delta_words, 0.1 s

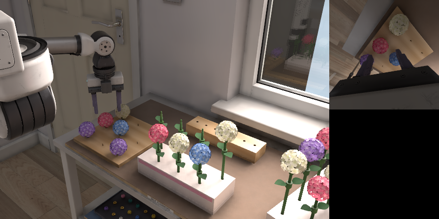R -190 550 1006, 0 100 0, 97 0 23, 64. Base. Camera 1408, 0 48 88, 100 0 0

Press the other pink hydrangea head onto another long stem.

R left 12 down 7 away 11 tipaway 0 B500500500
